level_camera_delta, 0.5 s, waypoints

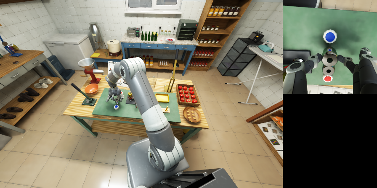R -252 778 599, -3 100 0, -99 -3 10, 47, tips 0 -37 176, 30 103 174, 0 34 178, -30 98 175. Base. Head -19 49. Camera 897, 0 75 66, 100 0 0

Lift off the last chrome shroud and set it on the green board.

R502526500501500501485t500510497i500505496m500482495r500500500 B500500500 E500500
